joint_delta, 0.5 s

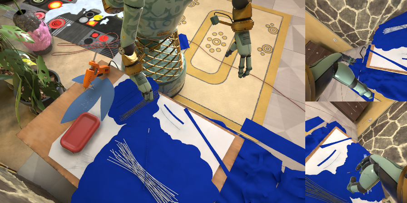R joints 140 -14 -11 133 -37 37 32, 377 -162 139, -1 -1 -100, 97 24 -1, 13, tips 14 21 90, 14 56 91, 5 37 62. L joints 140 42 50 116 85 58 -108, 428 149 267, 0 -1 -100, -100 0 0, 81, tips 13 10 103, 18 -89 104, 3 -89 105. Torso joints 180. Camera 803 -272 785, -51 17 -84, 31 95 0

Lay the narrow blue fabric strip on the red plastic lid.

R391462666308714385342499t501501501i500501501m500500500 L525594466499500504401500
